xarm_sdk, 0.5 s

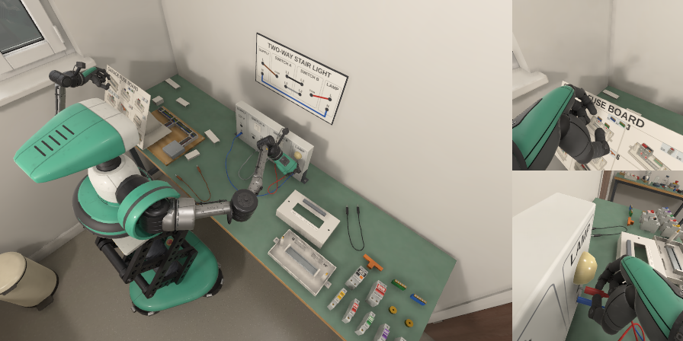R 653 -336 106, 42 -3 -91, -8 -100 0, 1, tips 17 34 106, 19 55 109, 6 45 62, -10 43 56, -22 42 51. L 291 525 345, 58 -25 -78, -56 -81 -16, 13, tips 17 -27 106, 17 -67 107, 7 -43 74, -10 -40 66, -22 -39 60. Base. Camera -53 -719 1146, 45 39 -80, 68 -73 2
right.set_servo_cartesian([653.3, -335.6, 106.2, -179.9, -24.8, -4.5])
right.set_gripper_position(8)
right.move_thumb(17.0, 34.3, 106.4)
right.move_index(18.9, 55.4, 108.8)
right.move_middle(6.2, 45.0, 62.4)
right.move_ring(-10.2, 42.6, 55.8)
right.move_little(-21.9, 41.7, 50.9)
left.set_servo_cartesian([291.4, 525.1, 344.9, -168.7, -37.3, -41.6])
left.set_gripper_position(117)
left.move_thumb(16.9, -27.1, 106.3)
left.move_index(17.2, -67.5, 107.4)
left.move_middle(6.7, -43.2, 73.9)
left.move_ring(-10.1, -40.3, 66.3)
left.move_little(-21.5, -38.6, 59.8)
base.move(0.0, 0.0, 0.0)

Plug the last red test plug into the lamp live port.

right.set_servo_cartesian([661.6, -334.9, 105.9, -179.9, -24.9, -4.5])
right.set_gripper_position(0)
right.move_thumb(21.4, 60.6, 88.2)
right.move_index(24.4, 31.0, 88.9)
right.move_middle(6.2, 45.0, 63.4)
right.move_ring(-10.2, 42.6, 56.8)
right.move_little(-21.2, 40.8, 51.5)
left.set_servo_cartesian([292.2, 525.1, 344.7, -168.7, -37.3, -41.6])
left.set_gripper_position(118)
left.move_thumb(16.9, -26.9, 105.8)
left.move_index(17.4, -67.9, 107.1)
left.move_middle(6.7, -43.2, 74.0)
left.move_ring(-10.2, -40.3, 65.6)
left.move_little(-21.3, -38.6, 59.8)
base.move(0.1, 0.0, 0.0)
